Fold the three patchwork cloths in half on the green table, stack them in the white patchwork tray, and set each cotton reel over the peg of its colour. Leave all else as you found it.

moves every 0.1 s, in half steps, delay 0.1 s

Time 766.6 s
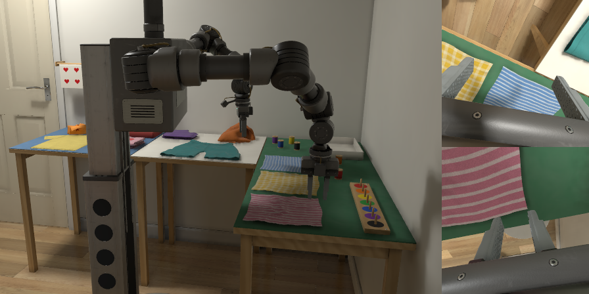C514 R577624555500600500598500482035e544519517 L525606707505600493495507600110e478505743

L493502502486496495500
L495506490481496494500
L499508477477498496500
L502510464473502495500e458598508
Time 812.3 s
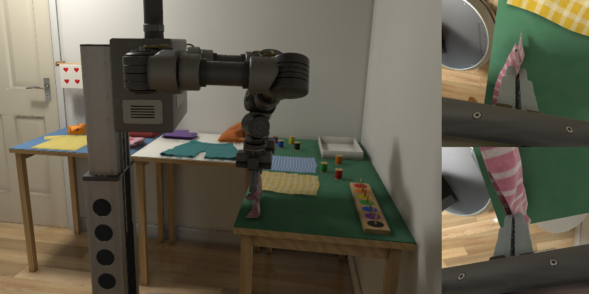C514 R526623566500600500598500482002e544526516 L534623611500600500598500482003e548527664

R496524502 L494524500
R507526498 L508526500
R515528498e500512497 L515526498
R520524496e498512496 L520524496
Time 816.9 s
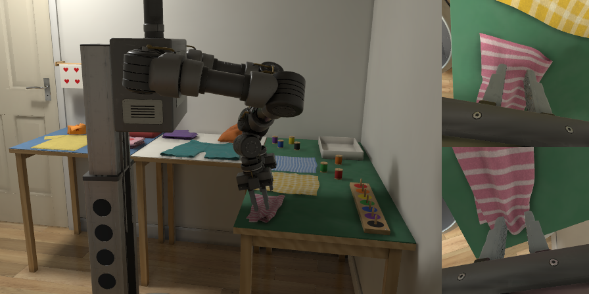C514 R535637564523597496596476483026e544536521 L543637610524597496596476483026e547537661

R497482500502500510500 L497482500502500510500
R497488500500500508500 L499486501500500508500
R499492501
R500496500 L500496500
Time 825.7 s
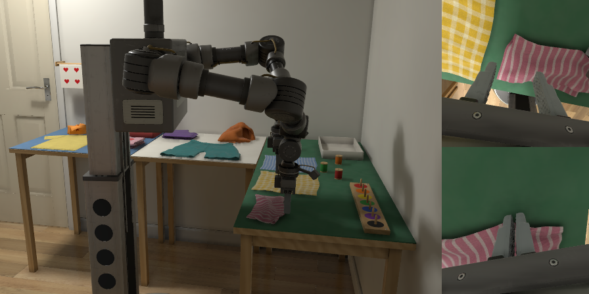C514 R556641569500600500483500402005e543541519 L554619610500600500483500402052e548514659

R467464465
R465468461
R466470459
R473476468
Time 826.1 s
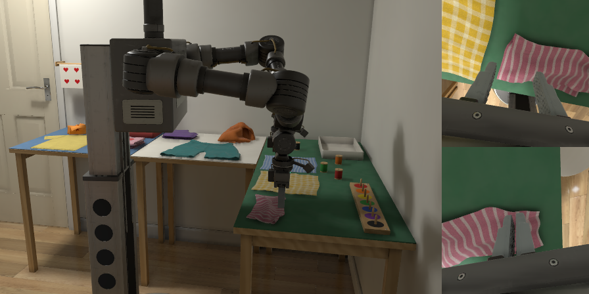C514 R550634562501600500482500402005e543536511 L554618610500600500483500401052e548514659

R480484477
R488490489
hold
hold
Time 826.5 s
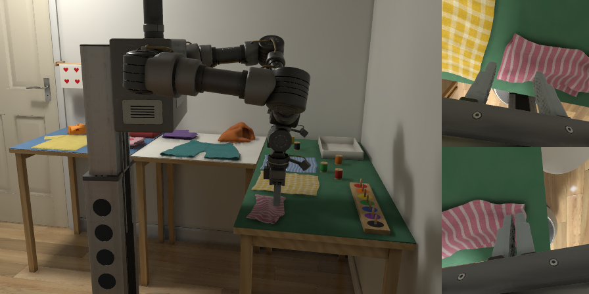C514 R546631558500600500482500402005e542533505 L554618610500600500483500401052e548514659

hold
R499502499500508500505 L497504500500492500500
R497502500500516500508 L494508500500484500500
R495502503500524500500 L492512500500472500500
R493500505500528500504 L489514501500466500500
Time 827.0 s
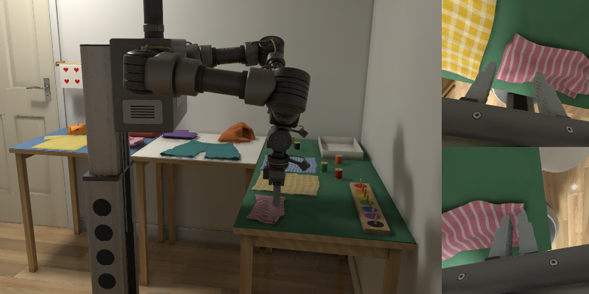C514 R546631558500600500476500403013e542534505 L553619610500600500489500401052e548515659

R490500505500532500500 L487516502500460500500
R492500503500534500504 L486516501499460499500
R492502503500534500500e500502503 L487516499499460499500
R492502503500534500505 L486518501500460500500
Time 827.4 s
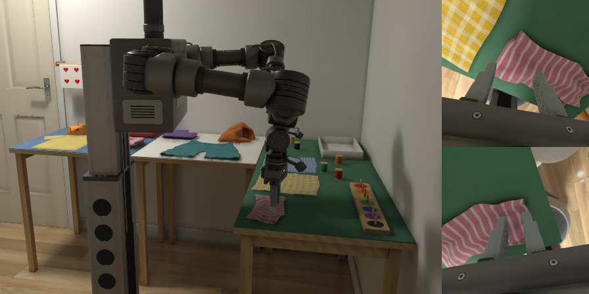C514 R544631559500600500456500410021e542535505 L551622610500600500515500401052e548519661

R490502505500534500500 L487518502500460500500
R489502503500534500504e500506503 L487516502500460500500e500516500
R490502502500534500500e499510501 L486516501500462500500
R493500502500534500504 L487516499500462500500
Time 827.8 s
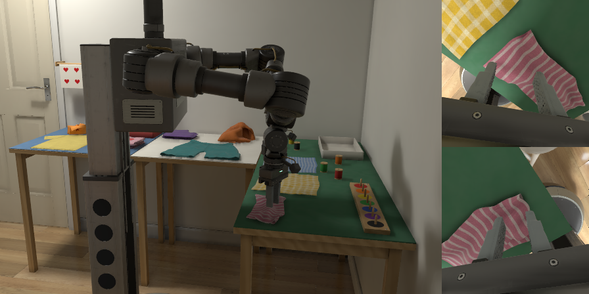C514 R543632560500600500437500422030e542536506 L548626610500600500541500409052e548523661

R492500503500534500500 L489516501500460500500
R493500505500534500504 L487518502500460500500
R490502505500532500500e502496510 L487518502500460500500
R492502503500532500505e503486511 L487516502500462500500
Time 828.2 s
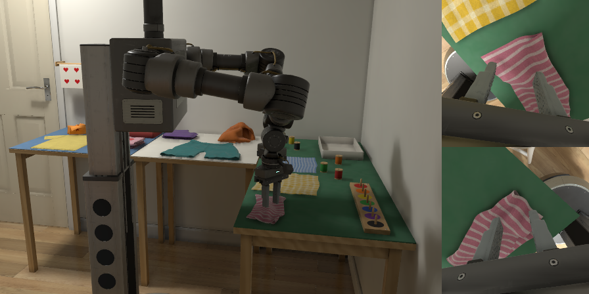C514 R541632561500600500421500439038e542538506 L546629610500600500563500422052e548527662

R490502502500534500500e503486511 L489514501500464500500
R492500503500536500505 L489512501500468500500
R490502505500538500500 L492512500500472500500
R492502506500540500504 L493510499500476500500
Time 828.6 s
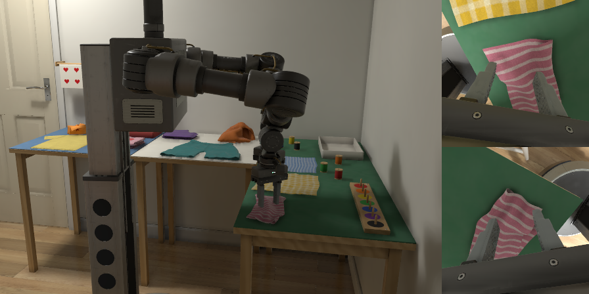C514 R540632561501600500411500455048e543536507 L544631611500600500578500437052e548530662

R492504503500540500500 L494508500500478500500
R492504503500540500500 L493510499500478500500
R489512503501540501500 L490516499500474500500
R486518506500540500500 L489522498500468500500
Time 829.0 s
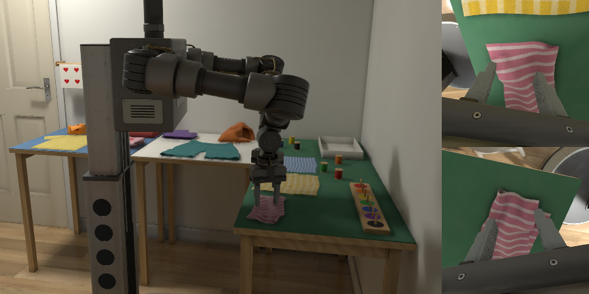C514 R538633562500600500401500483052e542539508 L543634610500600500588500452052e548533662

R488522505500540500500 L489524498500464500500
R489524506500538500500 L489524498500462500500
R493530505500532500500 L489528498500468500500
R493536505500524500500 L491534498500474500500e497526495
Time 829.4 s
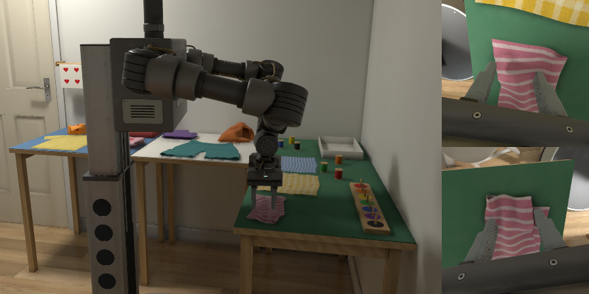C514 R536637563500600500400500509052e541545509 L540638610500600500596500473052e547539662

R496534502500514500500 L496532499500486500500
R497528500 L499524499
R500518500 L500514500
hold
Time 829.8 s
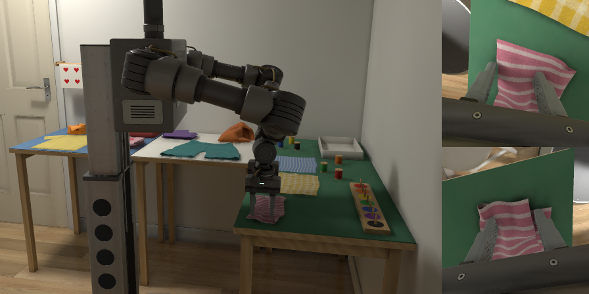C514 R535643564500600500402500518052e540549509 L540644610500600500598500482052e547543661

hold
hold
R500494500 L500496497
R501490501 L501492496
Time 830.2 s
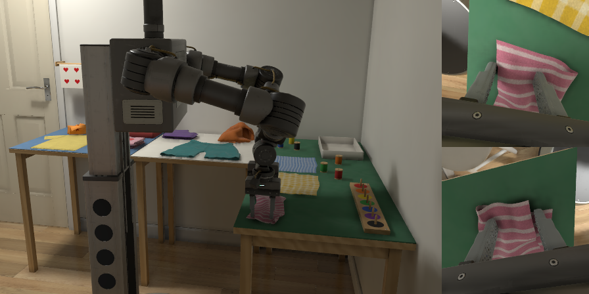C514 R535644564500600500402500518052e540549509 L540644610500600500598500482052e546543661

R507488501e504484501 L505490491
R511490502 L509490490500498500500
R514498502 L509498490
R513508501 L509506492
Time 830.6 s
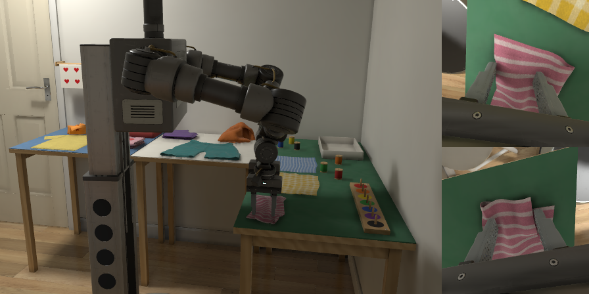C514 R537642564500600500402500518052e541547510 L541642608500600500598500483052e547541660

R507512501 L504512496
R503512500 L501510499
hold
hold
